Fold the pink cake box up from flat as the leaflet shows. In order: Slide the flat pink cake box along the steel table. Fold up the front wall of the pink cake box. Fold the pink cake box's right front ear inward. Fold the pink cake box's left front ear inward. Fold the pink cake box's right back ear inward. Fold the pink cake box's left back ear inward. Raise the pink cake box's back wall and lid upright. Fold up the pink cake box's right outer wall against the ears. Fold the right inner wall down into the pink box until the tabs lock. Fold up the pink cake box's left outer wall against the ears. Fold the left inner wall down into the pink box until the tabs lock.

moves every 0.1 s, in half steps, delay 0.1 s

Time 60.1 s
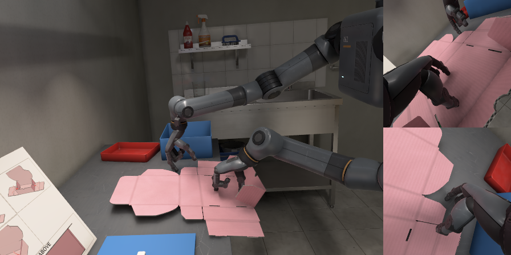C514 R487604534548587486417550524046t517503623i527589625m506544575r487540566e573538546 L522612480485599508593516468046t517500623i527418625m506457574r487459567e609573401

Lt500499500i501492500
Li501491500
Li501491500
Lt501499500i501491500
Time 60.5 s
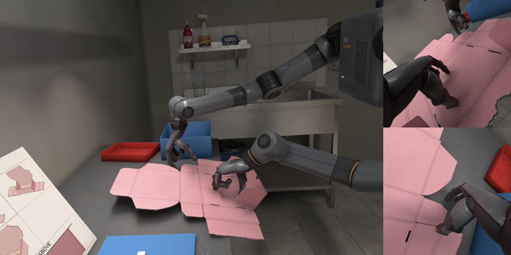C514 R487605534548587487417550524046t517503623i527589625m506544575r487540566e573539547 L522612480481598510592521468049t516500623i527413625m506457574r487459567e612573400

Lt501498500
R496504502 Li501495499
hold
Li500498500
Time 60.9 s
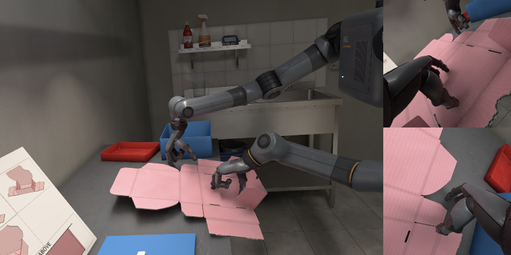C514 R487605534548587487417550524046t517503623i527589625m506544575r487540566e573539546 L522612480482598510592521468052t517499623i528406625m506457574r487459567e612573400

Lt501498501
Li500499500
Li500499500
R511502496 Lt500497500
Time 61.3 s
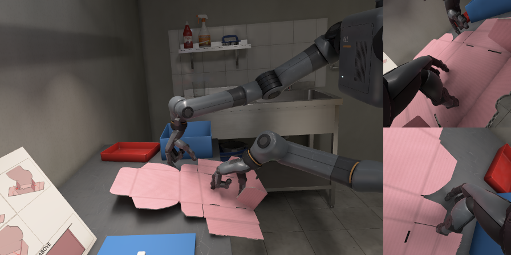C514 R486605534548587487417550524046t517503623i527589625m506544575r487540566e573538546 L522612480482598510592521468052t517499624i528406625m506457574r487459567e612573400

R531502486 Lt500493501i499506501m500500499r500500499
R539502482498502499500 Lt500489501i499510501m500500497r500500497
R534502485 Lt501485501i499514501
R523502490 Lt501484500i499515500m500500497r500500497
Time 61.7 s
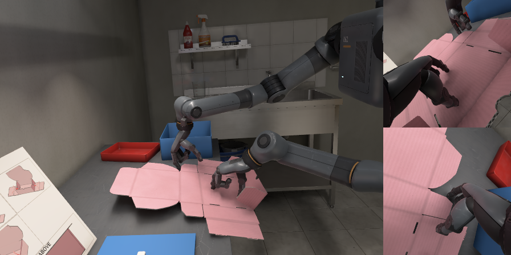C514 R493605531548587486417550524046t517503623i527589625m506544575r487540566e578543551 L522612480481598510592521468049t516497624i528409625m506456573r487459565e612573400

R513500492 L497514498i499512500m500500497r500500497
R505492496 Lt501494500i500508500m500500497r500500497
R503478500502498501500 Lt500499500i500503500m500500497r500500497
R503468500502496501500i500498500 Lt500502500i500499500m500500497r500500497
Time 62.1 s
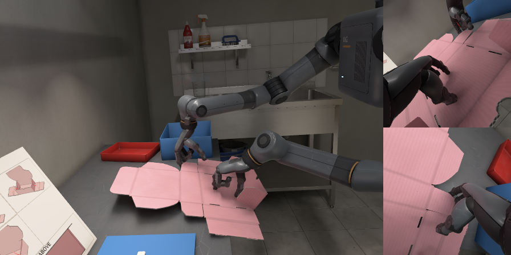C514 R496603530548587486417550524047t517503623i528591625m506544575r487540566e582545554 L522612480481598510592521468038t517490624i527416626m506456569r487459562e612573400

R504464498500496503500i500497500 Lt500504500i500498500m500500497
R505464496e506494519 Lt500505500i500497500m500499499r500499499
R506466489500498503500 Lt500506500i500496500m500500501r500499501
R503474490i500498500 Lt500506500m500500503r500500502
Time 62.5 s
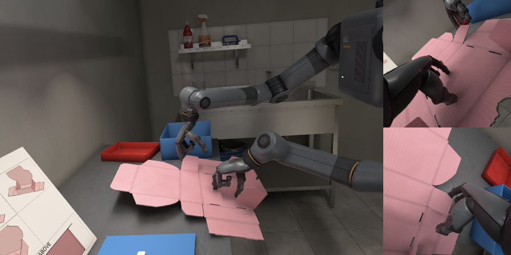C514 R498596529546588488415548523047t517503623i527589625m506544575r487540566e583545557 L522612480481598511592522468039t517491624i527415625m506456566r487459559e612573400

R500488493500498500500 Lt500506500i500495500m500500504r500501503
Lr500501503
Lm500500503r500500503
hold
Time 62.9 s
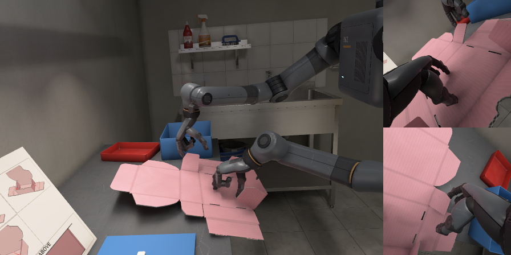C514 R499593528546588488415547522046t517503623i527589625m506544575r487540566e583544558 L522612480481598510592522468042t517494624i527415625m506456570r487460563e612573400

R497502498500496503500 L495512496495498494500t500504500i501495500m500500502r500500502
R494504491501488506500 L492508497490500483500
R494510485501480508500 L491504498489502474500t500503499m500500501
R493514480502476511500 L490500500489502472500m500500501
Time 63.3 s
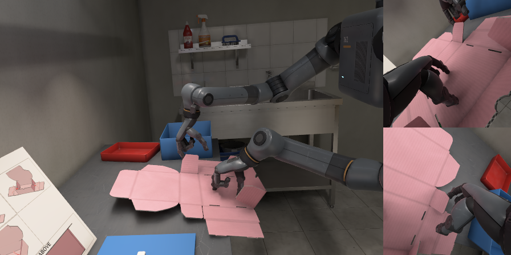C514 R498593527544589491412545517046t517503623i527589625m506544575r487540566e584545558 L521612480489599506594513467046t517496624i527413625m506456572r487459565e609573401

R494512478502476511500 L493496500486502472500
R498504476500474513500 L494492501488502473500
R502500474499472514500 L499500502491500478500t499502500i500498500m500500502r500500502
R502500474499468512500 L506518499t500501500
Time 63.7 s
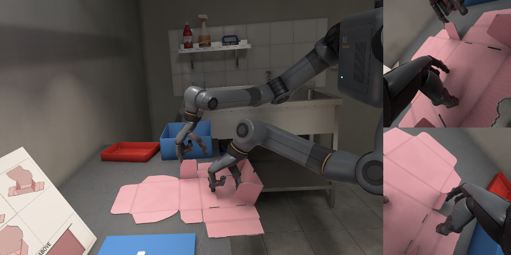C514 R497595522536593500407536499046t517503623i527588625m506544575r487540566e585546559 L520611479509600498593491466048t517498623i527410625m506456573r487460565e599572406

R502504474500464510500i500500501 L510526497t500501500i500498499
R498508476498464509500i500501501
R495514476497464508500 L504526498
R492520477497464508500
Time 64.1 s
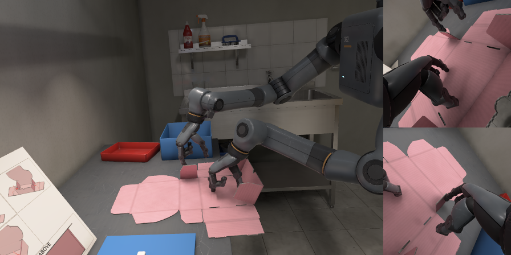C514 R497596517528596508408529474046t517503623i527588626m506544575r487540566e587547560 L521611479509600498594491466051t517499624i528407624m506456575r487460567e599571407

R491528478495464506500 Li500501501
R492532481495464506500i500501499 Li500501501
R492536484496464505500 Li500501502
R492544487496466505500
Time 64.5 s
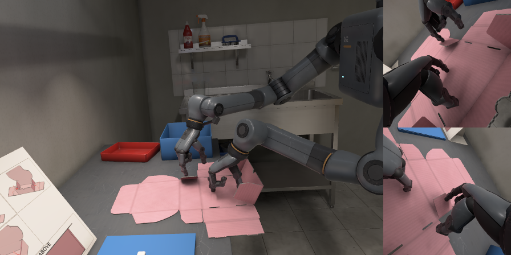C514 R496602512520597512417523449046t517503623i527588625m506544575r487540566e586547559 L521611479508600499594492466051t517499624i528407624m506456575r487459567e599572406

Li500502501
R498492503501508498500
R500470513501526496500i500501500
R501468518502532494500
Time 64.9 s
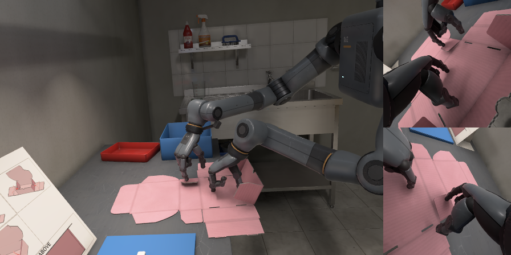C514 R496604511518597513420522444046t517503623i527589625m506544575r487540566e586547558 L521611479508600499594492466050t517499624i528408625m506456575r487459567e599572406

R501472518502532494500i500501500
R500478520504532495500
R500486517504526495500
R497494510i500499500
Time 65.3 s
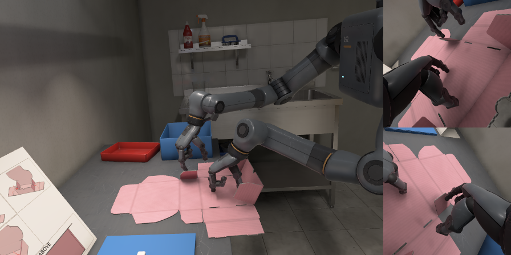C514 R497598515524597509410526465047t517503623i527589625m506544575r487540566e587547560 L521611479508600499594492466050t517499624i528408625m506456575r487459567e599572406

hold
Li500502500
hold
R498492506498500503500e505494514 L504514498t500498500
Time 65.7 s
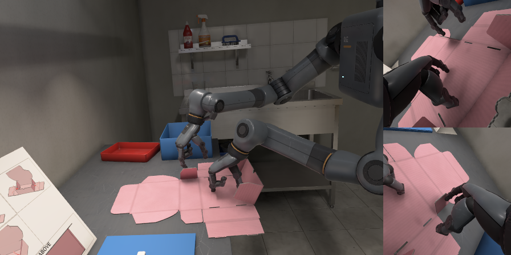C514 R497597516525596509409527468046t517503623i527589625m506544575r487540566e587547560 L521611479508600499594492466050t517499624i528408625m506456575r487459567e599572406

R500472517494498511500 L501494498t500492501i499507501m500500499r500500499
R514458515494496515500 L496474495t500486501i499514501m500500497r500500497e481494498
R540452497492496517500 L493460490496500495500t501482500i499518500
R559466472494498518500 L488450476498494493500t500504499i500497499m500500501r500500501
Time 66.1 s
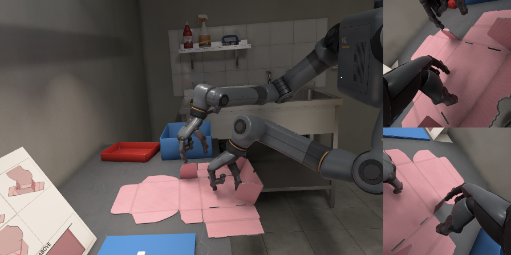C514 R499591518517598505408518465046t517503623i527589625m506544575r487540566e591547565 L520607478511599497593488466037t517489624i527417626m506456573r487459565e598571406

R566498445494498518500 L482444464500484490500t500510499
R563528430494496518500 L471448456500478487500i501489500
R553544422492496517500 L461464448499476484500
R544554425492496517500 L455478444499476484500
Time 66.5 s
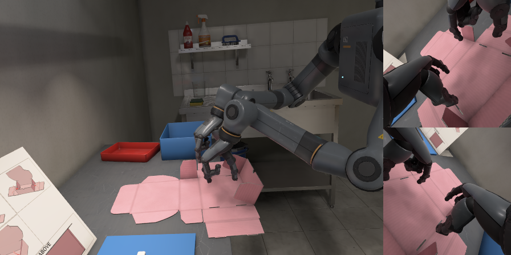C514 R513592505503600501407503463046t517503623i527589625m506544575r487540566e604553569 L516596470520598498596480478046t517495624i527411625m506456575r487459567e593570407

R537562438492496517500 L454488441499476484500
R529560454494496518500 L456490439501476486500
R521550476493498520500 L454492441500476487500
R512536491494498515500 L453496440498476486500
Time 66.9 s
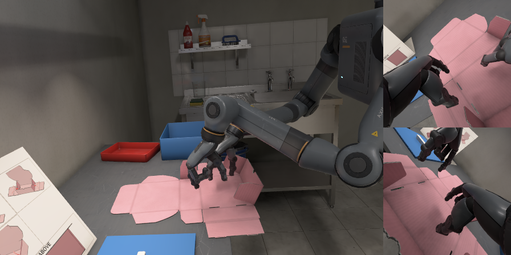C514 R519604493489599495409488460046t517503623i527589625m506544575r487540566e614562563 L506593457531595504595469496047t517496623i527411625m506456575r487459567e587567408

L450500440498476486500
L450508443498474486500
L451522448500476487500
R500506500499502502500 L463538462501476486500
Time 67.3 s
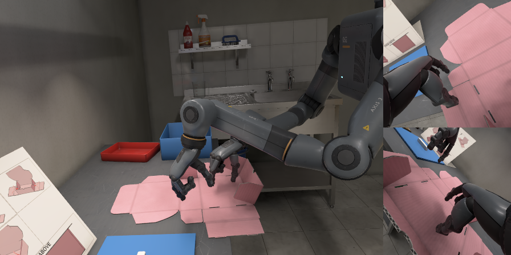C514 R520607492484599493410483460046t517503623i527589625m506544575r487540566e619564562 L496594444540591510590459514047t517497623i527411625m506456575r487459567e579562408

R506516499496508505500 L478552483500476487500
R508524499492512507500 L488552499498480489500
R508524499492514507500 L496538505498488493500
R508522499495510506500 L499524504500494497500
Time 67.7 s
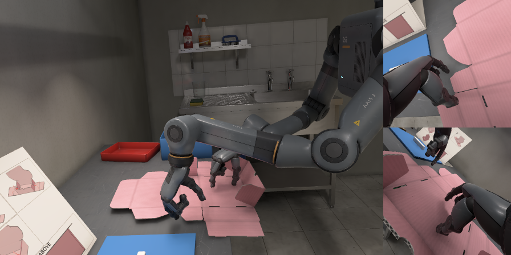C514 R520610492480598490408478467046t516504623i527589625m506544575r487540566e623566559 L492605441547586517582450528047t517496623i527411625m506456575r487459567e574559411

R504512498498504503500t501500500
hold
Rt502499500
Rt503499500
hold
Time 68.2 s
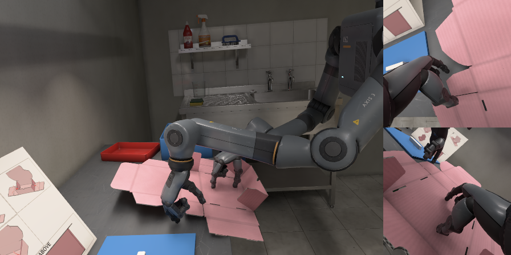C514 R521611492478597489408475470046t515504623i527589625m506544575r487540566e627568556 L492606442547586517581450529047t517496623i527411625m506456575r487459567e574559412

Rt503500501
Rt503500501 L500500497
hold
hold
Rt503500500
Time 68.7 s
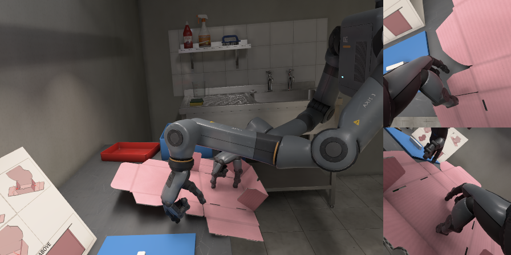C514 R521611491478597489408475470047t517503624i527589625m506544575r487540566e627568556 L492606441547586517581450529047t517496623i527411625m506456575r487459567e574559412

Ri500500501
R498500499500500500500
hold
R497502500
Ri500500499
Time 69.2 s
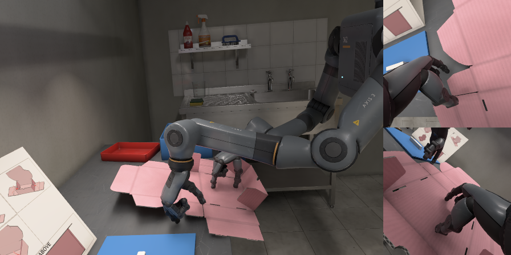C514 R521611491478597489408476470047t518502624i527589626m506544575r487540566e627568557 L492606441547586517581449529047t517496623i527411625m506456575r487459567e574559412

R500502500t500502500
R500500500
Rt499502500
hold
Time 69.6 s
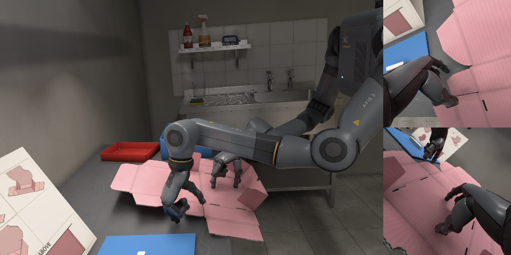C514 R521611491478597489408476470047t519503624i527589625m506544575r487540566e627568556 L492606441547586517581450529047t517496623i527411625m506456575r487459567e574559412

Rt499502500
Rt498502500
Rt498499500i500503500 L508500503
Rt498498500 L523500512499498502500
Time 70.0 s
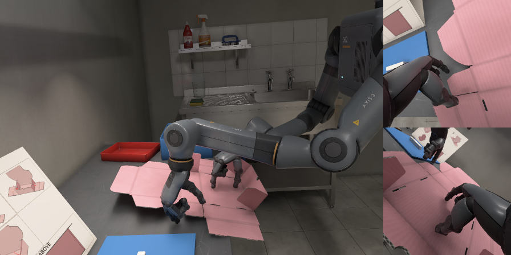C514 R521610491478597489408476470047t518503624i527589625m506544575r487540566e627568557 L492606441547586517581450529047t517496623i527411625m506456575r487459567e574559412

Rt498497500 L532500517
L532500517e516512485
Rt499498500 L526500512e508504479
Rt500498500 L517500508e507502488
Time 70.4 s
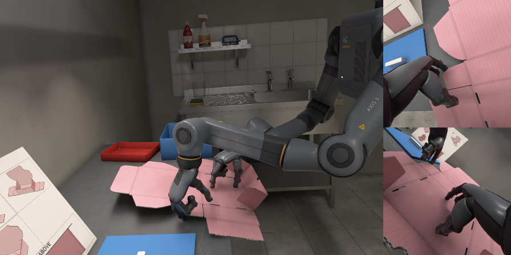C514 R521610492478597489408476470050t516501624i528592625m506544575r487540566e627568556 L497606444546587517582450530047t517496623i527411625m506456575r487459567e578562411

L509492504e502502497
L504478501500502500500i500501500
L504466498499504502500
Rt501501500 L507464500498504503500
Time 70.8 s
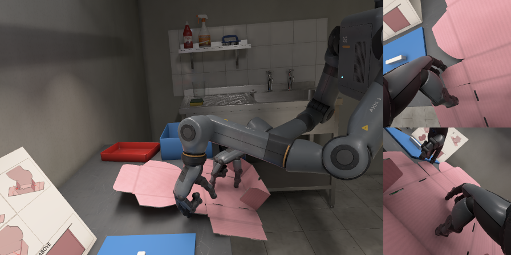C514 R521611491478597489408476470052t516499624i528592625m506544575r487540566e627568556 L500604445547587517582450529047t517496623i527410625m506456575r487459567e579563409

Ri500501500 L509464504
L510466510499504502500
R497502500502500494500 L506472515499506504500
R494504501509496482500 L501488516498512506500
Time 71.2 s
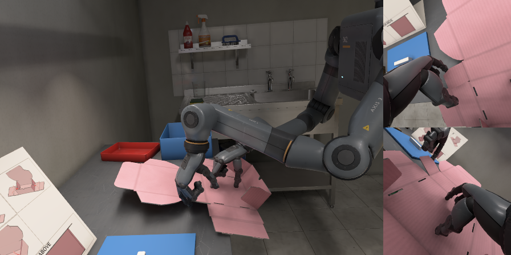C514 R521610491478597489408475470052t517500624i528592625m506544575r487540566e627568556 L502596446545588515583452528047t517497623i527410625m506456575r487459567e580563408

R492502501513492472500 L496502519498518509500
R490496500513492470500 L490512520497524510500i500502499
R490492500513492470500 L490512523499526512500
R491490498513490470500 L496504525500526513500i500502500
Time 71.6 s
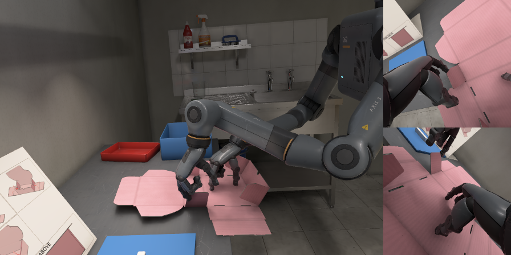C514 R520611492495600496407494465052t517500624i528592625m506544575r487540566e616565559 L501596450541591507589458517047t517497623i527411625m506456575r487459567e579562408

R498496499511492476500 L501498526500528513500
R506512502507496488500 L502500524499530512500i500499500
R508522503 L501502526500534510500i500499500
L499506524503536510500
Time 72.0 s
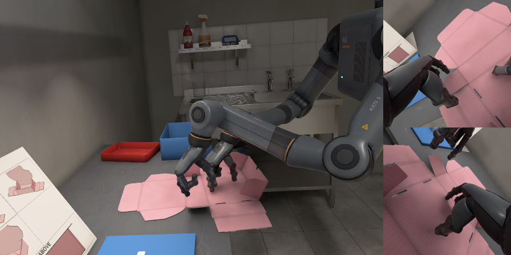C514 R520610492511599504409512460052t517500624i528593625m506544575r487540566e606561558 L500597455533594499594467498046t517497623i527412625m506456575r487459567e580563407

R508522503i500498501 L495512524503536510500
L492520521501536508500
Ri500496501 L492526521502536507500
Ri500496501 L490530520504536505500
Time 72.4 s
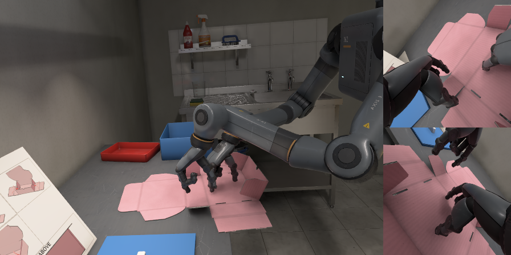C514 R520610493509600503409510460053t517500624i528595625m506544575r487540566e607562558 L500599460525596491592474471047t517497623i527411625m506456575r487459567e580562405

Ri500496501 L490536517504536505500
Ri500495501 L490540513504532505500
L492528507503518502500
Ri500494501 L498496499501496498500
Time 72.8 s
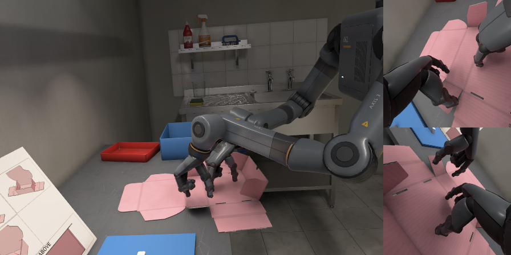C514 R520610493509600503409509460053t517500624i528594625m506544575r487540566e607562558 L498606464518598488582478447047t517496623i527411625m506456575r487459567e579561404

L504470491498478496500
L505466486498468496500
L505470484498466496500
Ri499494500 L503474482498468493500
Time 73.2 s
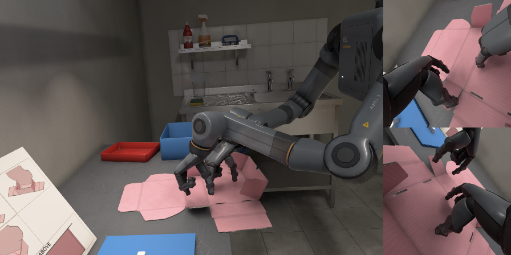C514 R520610492509600503409509460053t517500624i528594625m506544575r487540566e607562558 L499602463521597490587477457047t517496623i527411625m506456575r487459567e579562404

Ri499493500 L502482484498474493500
hold
hold
Ri499493501
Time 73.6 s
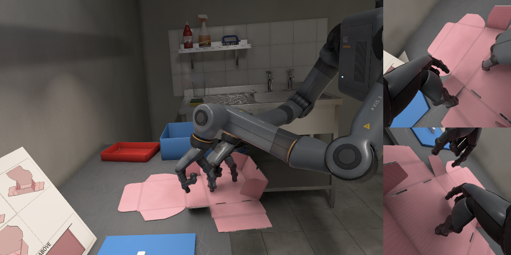C514 R520610492509600503409509460052t517500624i528593624m506544575r487540566e607562558 L500598460526596493593473474047t517496623i527411625m506456575r487459567e580562405

hold
hold
Ri499492501 L497498490506508512500t500498500i500503500
L498494479513516522500t500495500i499506500
L500492467517520528500i499506500
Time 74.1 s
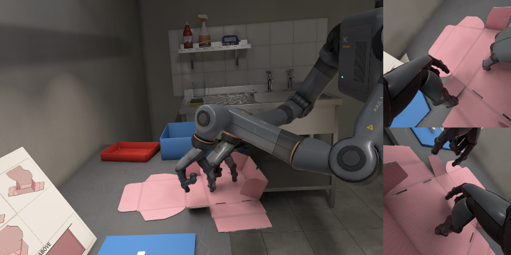C514 R520610492509600503409509460052t517500624i528593625m506544575r487540566e607562558 L499598459520598495593480469045t517496623i527413625m506456575r487459567e582563403

Ri499491502 L499494462517522528500t500496500i500506500
L496498462517520528500t500496500
L495502464518520526500
R508526503 L491510468518520526500t500497500
